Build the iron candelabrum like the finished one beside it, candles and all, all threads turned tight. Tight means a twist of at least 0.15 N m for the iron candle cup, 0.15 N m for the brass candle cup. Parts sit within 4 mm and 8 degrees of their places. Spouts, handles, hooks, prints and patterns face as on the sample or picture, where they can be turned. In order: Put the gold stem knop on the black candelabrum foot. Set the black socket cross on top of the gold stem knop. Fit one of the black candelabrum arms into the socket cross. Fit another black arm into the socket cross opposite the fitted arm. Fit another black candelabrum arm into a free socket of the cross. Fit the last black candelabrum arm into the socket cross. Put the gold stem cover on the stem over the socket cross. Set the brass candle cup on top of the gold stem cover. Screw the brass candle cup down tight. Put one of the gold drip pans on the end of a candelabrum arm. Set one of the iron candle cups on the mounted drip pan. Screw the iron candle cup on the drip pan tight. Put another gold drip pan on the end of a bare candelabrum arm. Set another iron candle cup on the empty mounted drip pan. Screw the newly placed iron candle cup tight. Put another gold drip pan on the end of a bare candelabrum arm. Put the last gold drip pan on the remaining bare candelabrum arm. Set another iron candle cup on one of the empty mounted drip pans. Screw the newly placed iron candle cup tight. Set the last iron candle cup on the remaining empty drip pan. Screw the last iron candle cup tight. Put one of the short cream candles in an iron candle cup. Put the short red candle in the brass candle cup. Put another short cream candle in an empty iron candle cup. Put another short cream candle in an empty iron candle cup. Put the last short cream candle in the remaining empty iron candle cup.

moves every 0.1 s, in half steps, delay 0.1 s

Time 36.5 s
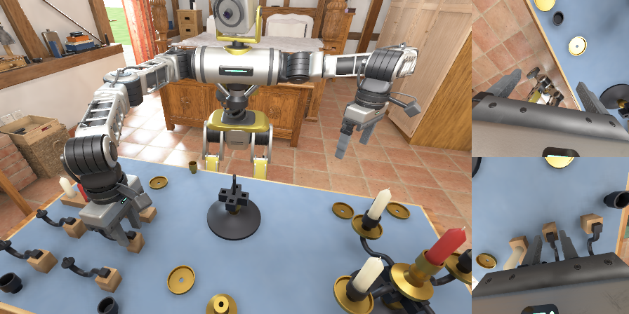C536 R447609324503600499477500403035e431551395 L584585375500600500419500441110e630540429

R500500500500500500465
hold
hold
hold
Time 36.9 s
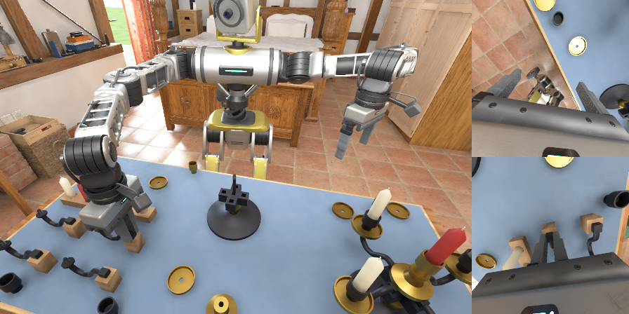C536 R447609324503600499477500403013e430551395 L584585375500600500419500441110e630540429

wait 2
R500480500
R501458499500498500500
R507432501500496500500
R516418504500490500500
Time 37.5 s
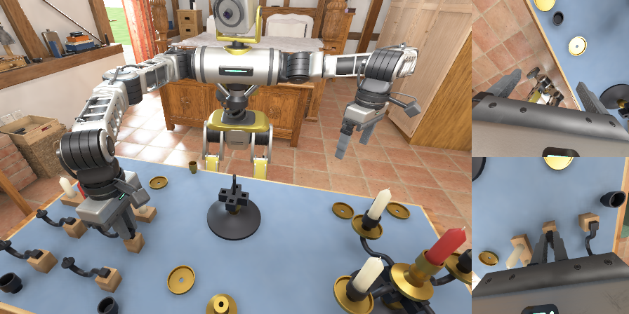C536 R447605324503600499478500403013e431549395 L584585375500600500419500441110e630540429

R534416510500474500500
R556424514501456501500
R577444517500442503500
R590466521500432503500e530474498
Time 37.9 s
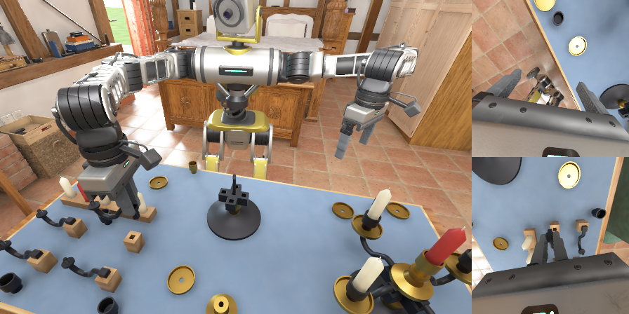C536 R454587326503600500497500400013e434541395 L584584375500600500419500441110e630540429

R594484523501428501500
R597496523500426500500
R598506524499426501500
R598510524499426501500
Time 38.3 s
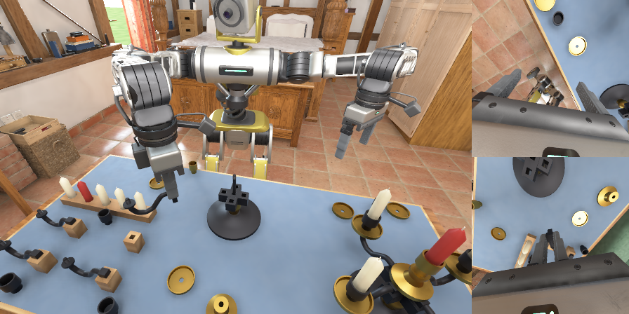C536 R475582331501600501550500413013e441538394 L584585375500600500419500441110e630540429

R597510523499428501500
R590510521499432501500
R574508518500442500500e545500501
R557508512500456500500e538498503
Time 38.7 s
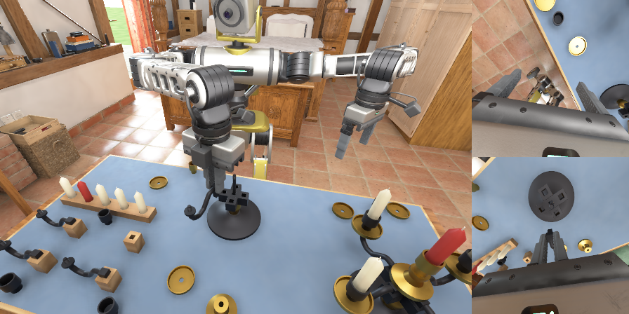C536 R496585337500600500588501453013e452539393 L584585375500600500419500441110e630540429

R537504507499472499500
R520502505500484500500
R509500503500492500500
hold
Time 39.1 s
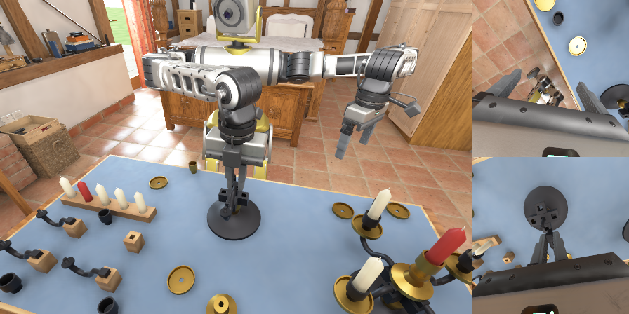C536 R505586339500600500597500476013e458539393 L584585375500600500419500441110e630540429

hold
hold
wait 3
R490506499
R483512501
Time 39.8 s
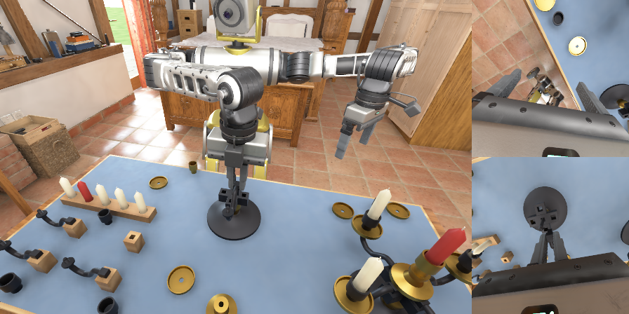C536 R505586339500600500597500477013e458539393 L584585375500600500419500441110e630540429

R483512501500498500500
R489510500
R494512500
R499514499
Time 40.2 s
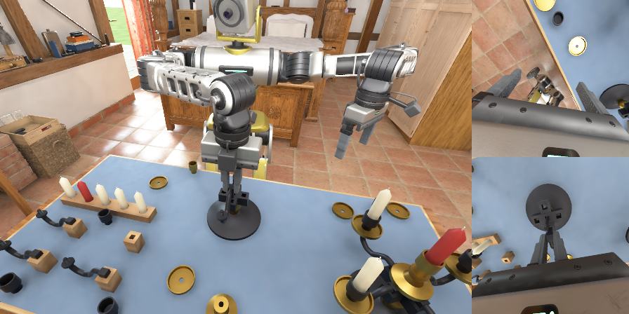C536 R502589339500600500598500478013e455541393 L584585375500600500419500441110e630540429

R500516500
R500518500
R500520500
R500522500
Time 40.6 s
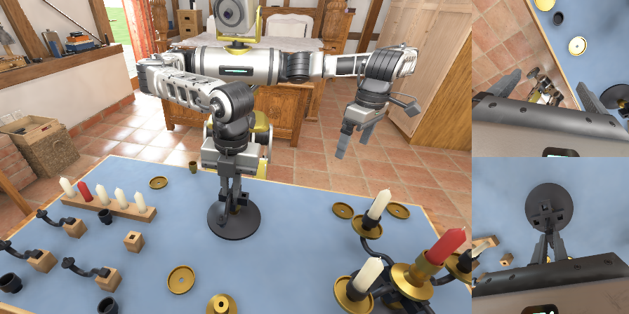C536 R502592339500600500598500478013e454543393 L584585375500600500419500441110e630540429

R500520500
R499514499
R499508499
R500502500499502501500
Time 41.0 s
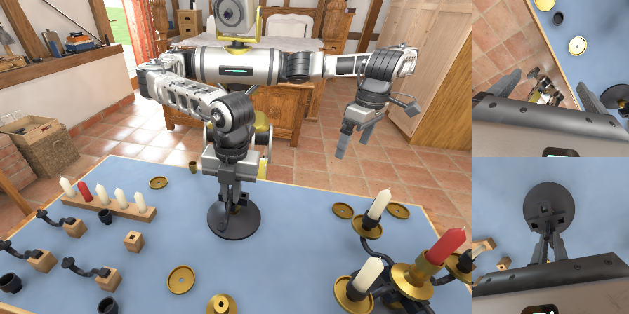C536 R502597339500600500598500478013e453545392 L584585375500600500419500441110e630540429

hold
hold
R499500499500500500511
hold
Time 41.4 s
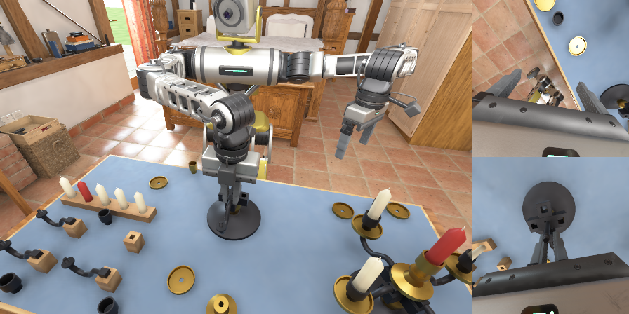C536 R502597339499600500597501477013e453545392 L584585375500600500419500441110e630540429

R500500500
hold
R501496501
R497482500
R490466499500504500500
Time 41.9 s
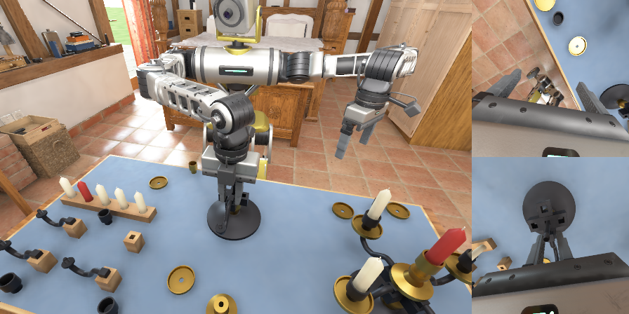C536 R502597339499600500597501477024e453545392 L584585375500600500419500441110e630540429

R465462500501518499500e472474504
R435466499501532499500
R412482497500540500500
R402498496500546500500
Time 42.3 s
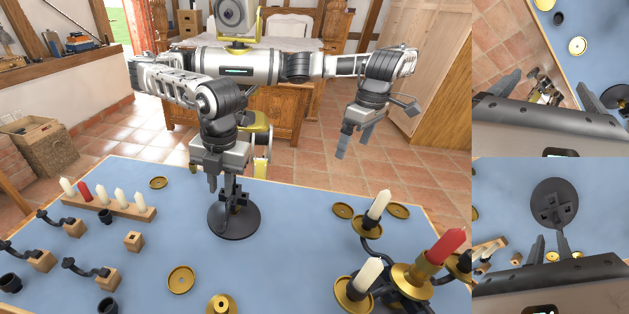C536 R494589339500600500593500464024e447541393 L584585375500600500419500441110e630540429

R399506496501548499500
R398506497501548499500e428502518
R398506497501548499500e434500520
R397506496501548499511e441500522
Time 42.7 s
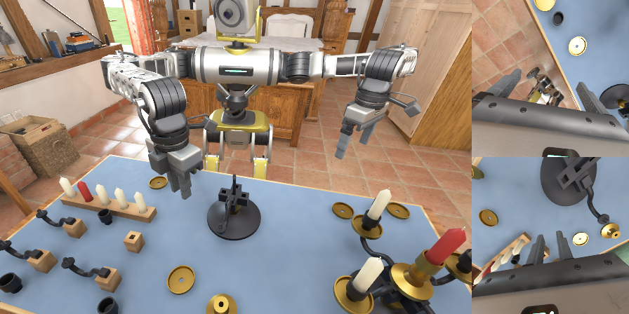C536 R475589337501600500578500437024e430541396 L584584375500600500419500441110e630540429

R397508496501548499500
R399506496500550500500
R399506496500550500500
R399506496500548500500
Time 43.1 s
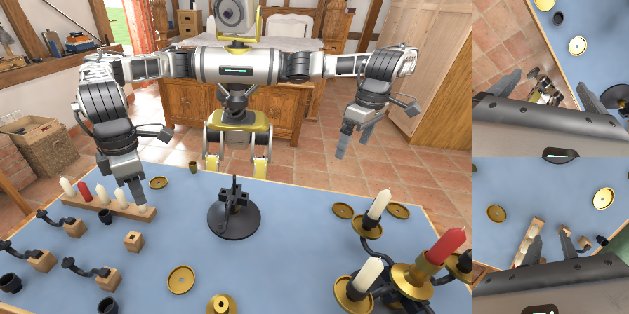C536 R449591336502600501544500410035e417542401 L584585375500600500419500441110e630540429

R398506495500548500500
R398508495500548500500e476500516
R399512496501546499500e483502512
R405514496499544499500e485506510
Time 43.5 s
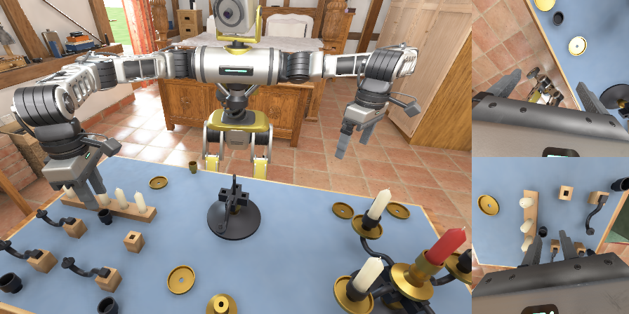C536 R426593334503600500508500400035e410543405 L584585375500600500419500441110e630540429

R423526497500538500500
R443534499500526500500
R472532498500514500500
R489524498
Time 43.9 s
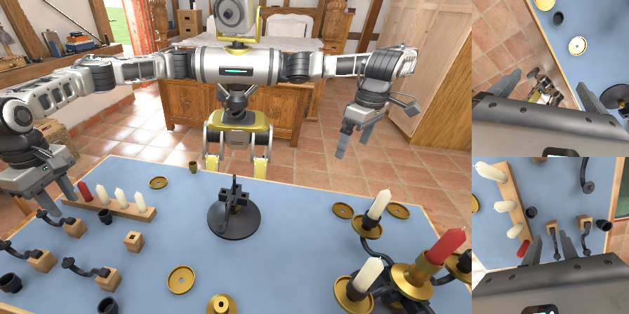C536 R409598333504600499480500402035e408546406 L584585375500600500419500441110e630540429

R499512499
hold
hold
hold
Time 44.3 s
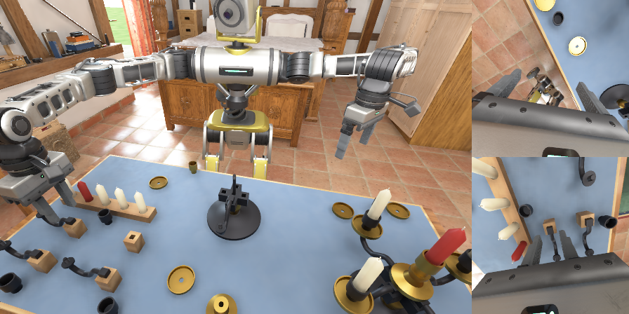C536 R407601333504600499478500403035e408548405 L584585375500600500419500441110e630540429

hold
R500520500
R501538501
R501538501500502500500
R501524499
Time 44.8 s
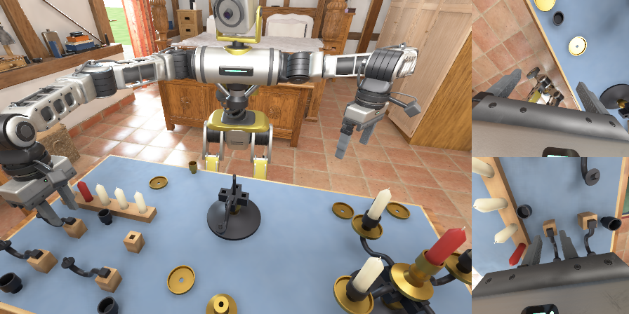C536 R407605333504600499478500402035e408550406 L584585375500600500419500441110e630540429

R503514500
hold
R500500500
R500498500500500500465
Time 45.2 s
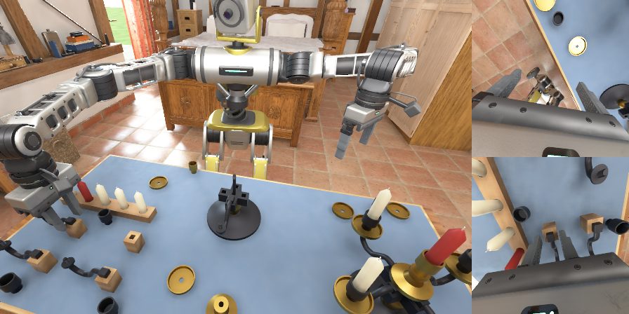C536 R408609333504600499477500403035e408551406 L584585375500600500419500441110e630540429

hold
hold
R500500500
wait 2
R500480500
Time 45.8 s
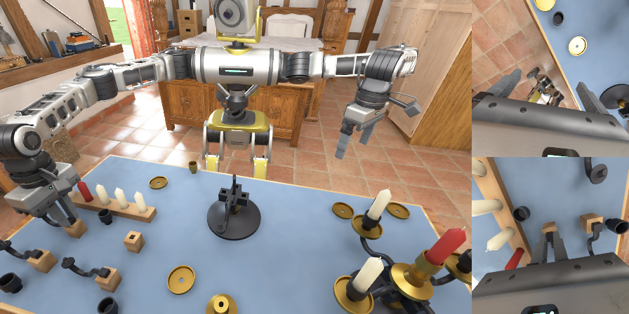C536 R408609333504600499477500403013e408551406 L584585375500600500419500441110e630540429

R501456501
R510430501500504500500
R524416504500510500500
R547418508500522500500e496458510
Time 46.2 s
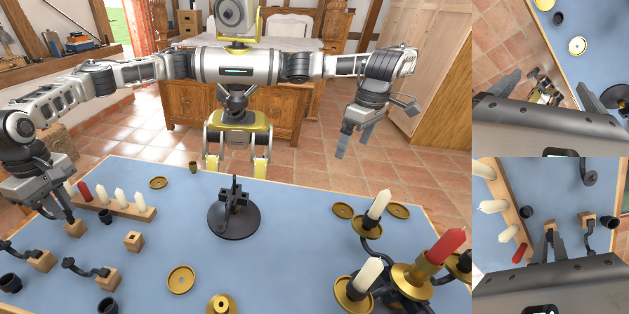C536 R408600333504600499476500403013e408548406 L584584375500600500419500441110e630540429

R568432512500534500500e497458509
R584450516501540501500
R595464518501544501500
R600474517501548501500
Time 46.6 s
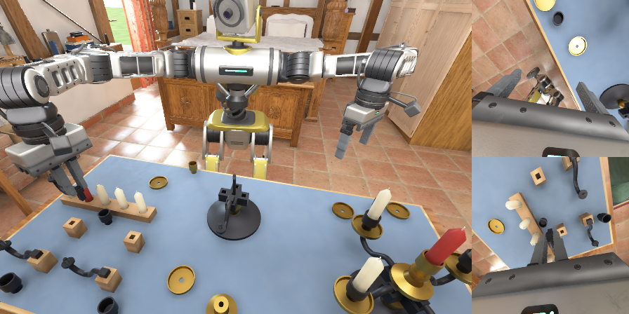C536 R420586335503600498458499409013e407539407 L584584375500600500419500441110e630540429

R601480518500550500500
R601486518500550500500e524486487
R601488518501548499500e533480482
R602488520503548500500
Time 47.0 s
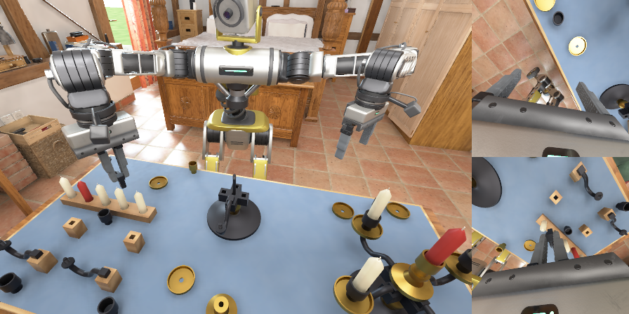C536 R445580341501600497425499434013e411536405 L584585375500600500419500441110e630540429

R602488520501550501500
R602486517500550500500
R601486518501550499500
R601488518501550499500e560482480
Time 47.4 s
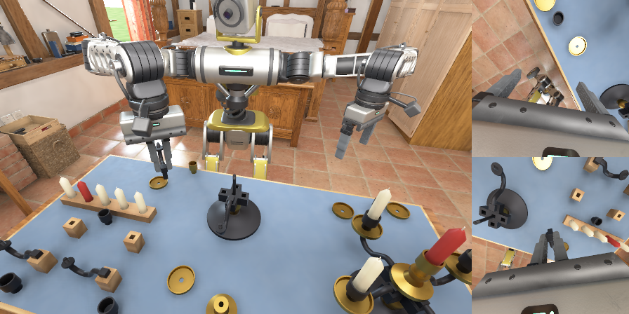C536 R468577345500600498406499466013e421533401 L584585375500600500419500441110e630540429

R602490520500548500500e566480482
R602500520500548500500e569490482
R597514517501546499500e567498484
R574532512501536499500e551508487
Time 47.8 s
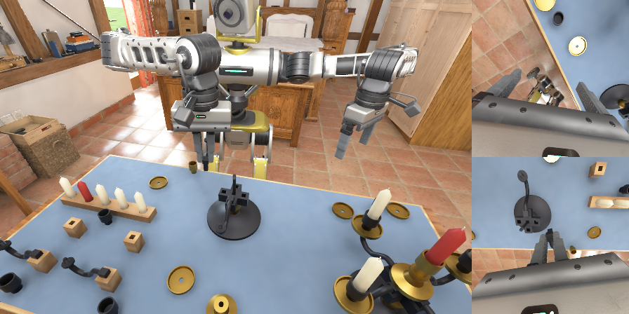C536 R491576350499600499400499503013e436529397 L584585375500600500419500441110e630540429

R547544508501524499500e531516491
R523540505501512499500
R507528501500504500500
R500512500
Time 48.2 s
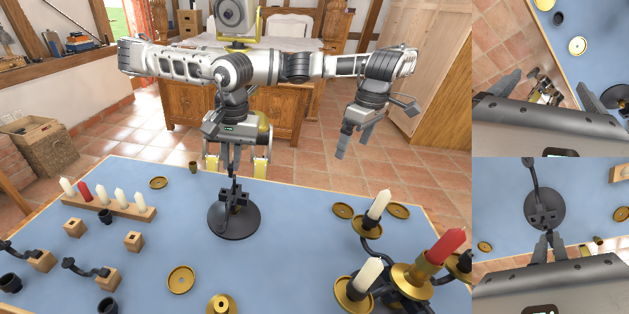C536 R502584353500600500403500523013e444532395 L584585375500600500419500441110e630540429

hold
hold
hold
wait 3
R508506500
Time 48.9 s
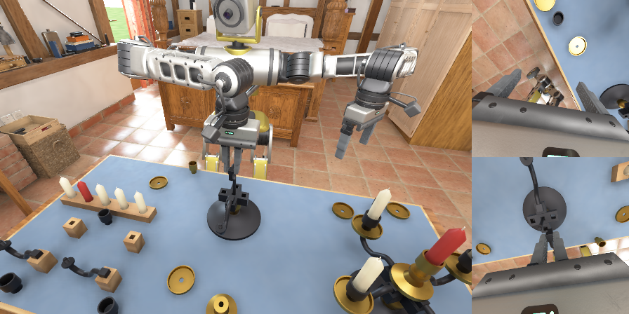C536 R502586353500600499403500523013e444533395 L584585375500600500419500441110e630540429

R517514497501502499500
R517514497
R510510498
R504510498
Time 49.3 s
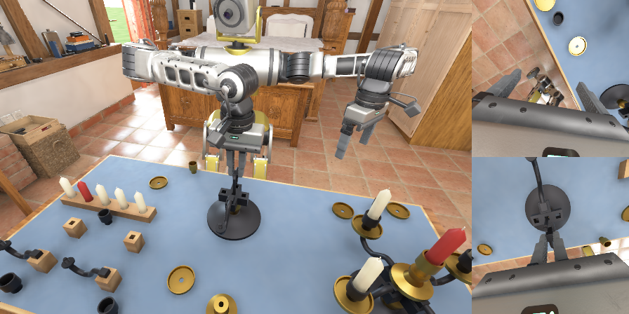C536 R505588352500600500403500524013e446534394 L584585375500600500419500441110e630540429

R501514499
R500518500
R499518501
R499520501
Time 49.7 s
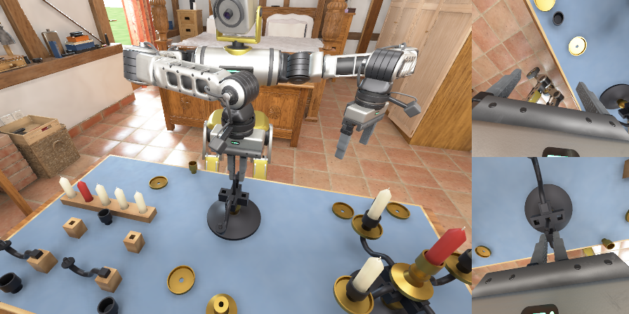C536 R506592352500600500403500524013e447536394 L584585375500600500419500441110e630540429

R500522500
R500520500
R500514500500498500500
R500508500
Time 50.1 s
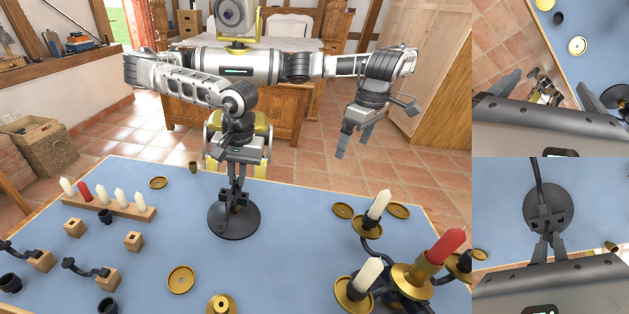C536 R506596352500600500403500523013e446538393 L584585375500600500419500441110e630540429

hold
hold
R500500500500500500511
hold
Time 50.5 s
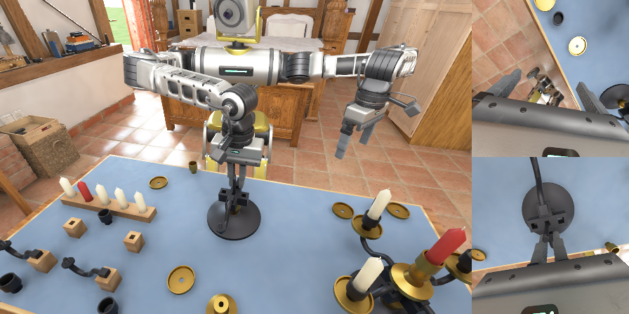C536 R506597352500600500403500523013e446539393 L584585375500600500419500441110e630540429

hold
hold
R500498500
R500486500
R497470503
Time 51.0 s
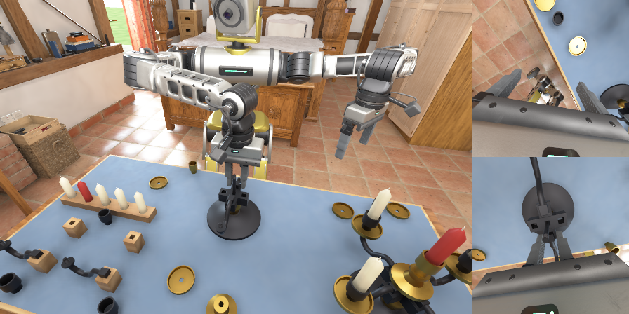C536 R505596352500600500403500523024e446539393 L584585375500600500419500441110e630540429

R493462513
R491464522e480470509
R492474520e485474508
R495484514e492488503
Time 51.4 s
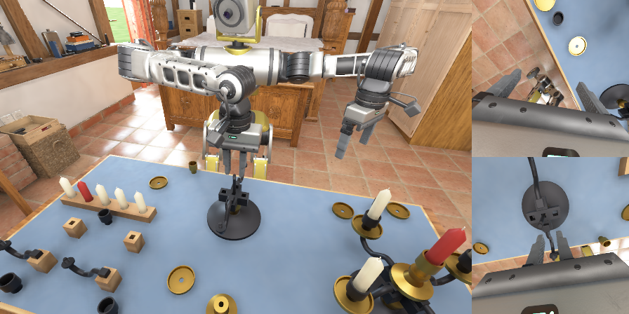C536 R504589355500600500403500523024e444534394 L584584375500600500419500441110e630540429

R496494507
hold
hold
hold
B500500503
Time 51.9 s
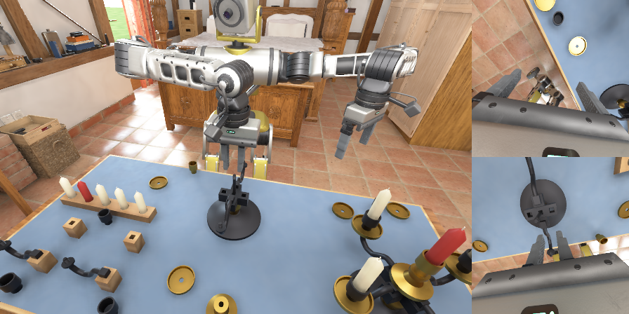C536 R503587357500600500403500523024e442533395 L584585375500600500419500441110e630540429

B500500514
B500500530
R503500500 L501500501 B500500544
R504500501 L503500503 B500500555
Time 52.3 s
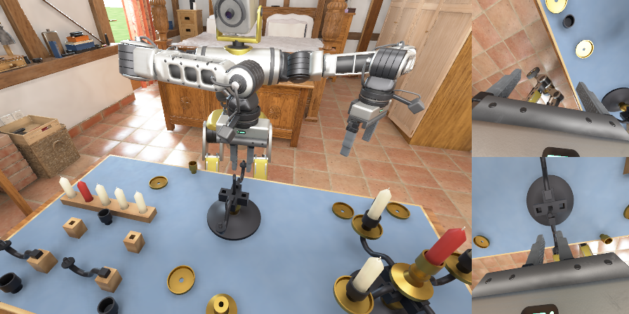C536 R511587357500600500401500517024e446533392 L590585380500600500423500436110e632540435

B500500563
B500500568
B500500569
B500500566
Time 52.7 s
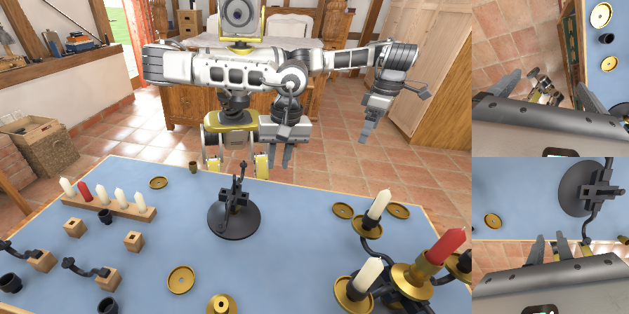C536 R534587360500600500400500497024e463533382 L607585398500600500437500422110e637540459

L500500500 B500500560
B500500550
B500500538
R499500499 L499500499 B500500523
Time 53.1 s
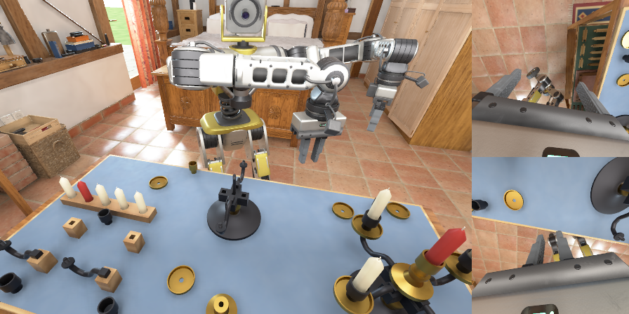C536 R554587366500600500402500479024e481533375 L619585417500600500452500412110e637540484

B500500509
R497500497 L498500496
hold
L500500500
